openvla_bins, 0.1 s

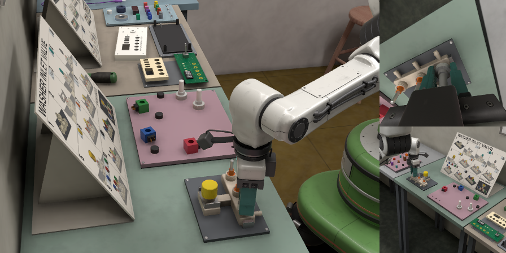R 111 149 1058, -2 84 55, -7 55 -83, 30. Base. Camera 744, 2 -84 -55

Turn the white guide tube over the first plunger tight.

128 128 128 127 161 150 2 128 128 128
